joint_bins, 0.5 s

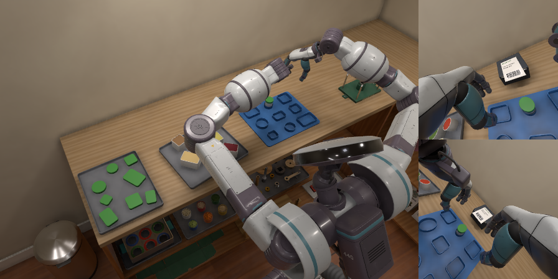R joints 124 73 -64 105 87 -77 14, 731 -408 185, 0 0 -100, 95 32 0, 51, tips 21 23 153, 34 94 154, 10 94 154. L joints 136 6 -87 88 63 -96 91, 777 -209 124, 0 -1 -100, -98 -19 1, 56, tips 21 -20 153, 34 -96 155, 9 -96 154. Torso joints 274. Base. Camera -148 640 1248, 55 -35 -76, -55 -84 -1

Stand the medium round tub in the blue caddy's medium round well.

133 107 121 138 117 126 153 109 128 128 128 128 128 128 128 128 128 129 167 126 155 131 111 150 121 128 128 128 128 128 128 128 128 128 128 128 128 128
